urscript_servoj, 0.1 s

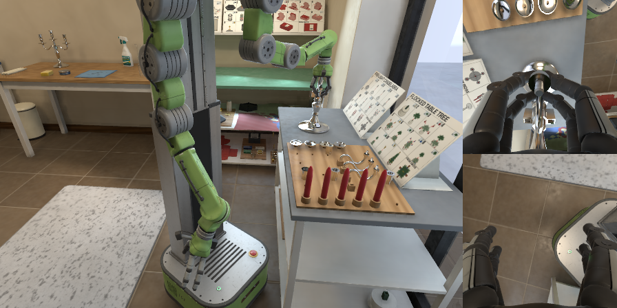R joints 2 -16 8 49 137 65 39, 170 -288 571, -20 -34 -92, -75 66 -8, 126, tips 18 -74 147, 18 74 147, -18 74 147, -18 -74 147. L joints 83 -4 67 40 46 -127 -12, 139 655 950, 2 0 -100, -90 -44 -1, 5, tips 19 10 145, 18 -11 145, -18 -11 146, -18 11 145. Torso joints 801. Base. Camera 701 -674 1379, -57 66 -49, 76 65 -1
servoj([0.0419, -0.2741, 0.1362, 0.8574, 2.3947, 1.1350, 0.6791]) # right
rq_move(0) # right
set_thumb([0.018, -0.074, 0.147]) # right
set_index([0.018, 0.074, 0.147]) # right
set_middle([-0.018, 0.074, 0.147]) # right
set_ring([-0.018, -0.074, 0.147]) # right
servoj([1.4527, -0.0746, 1.1618, 0.6945, 0.8072, -2.2234, -0.2056]) # left
rq_move(244) # left
set_thumb([0.019, 0.010, 0.145]) # left
set_index([0.018, -0.011, 0.145]) # left
set_middle([-0.018, -0.011, 0.146]) # left
set_ring([-0.018, 0.011, 0.145]) # left
set_torso([0.801])
set_base([0.000, 0.000, 0.0000])

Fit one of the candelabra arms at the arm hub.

servoj([0.0408, -0.2744, 0.1364, 0.8578, 2.3946, 1.1358, 0.6798]) # right
servoj([1.4529, -0.0722, 1.1538, 0.6955, 0.8018, -2.2158, -0.2103]) # left
rq_move(255) # left
set_thumb([0.018, -0.013, 0.132]) # left
set_index([0.018, 0.021, 0.125]) # left
set_middle([-0.018, 0.024, 0.124]) # left
set_ring([-0.018, -0.022, 0.124]) # left
set_base([0.000, 0.000, 0.0002])
